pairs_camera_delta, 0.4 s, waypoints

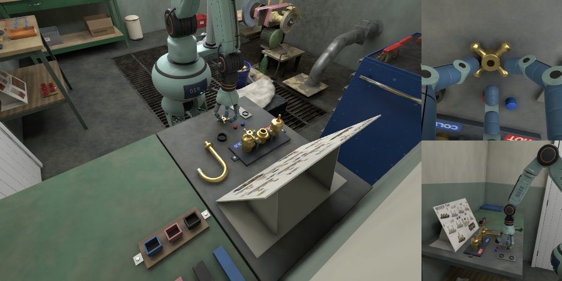R 68 -100 885, 0 70 72, 92 -28 27, 33, tips 0 -25 146, 21 13 146, -21 12 146. Base. Camera 600, 0 -69 -72

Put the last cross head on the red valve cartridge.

position x=-2 y=+10 z=+10 rotation rx=-0.1 ry=+0.0 rz=+0.0 grip=-10 thumb thumb_x=+0 thumb_y=+7 thumb_z=+0 index index_x=-5 index_y=-3 index_z=+0 middle middle_x=+5 middle_y=-3 middle_z=+0
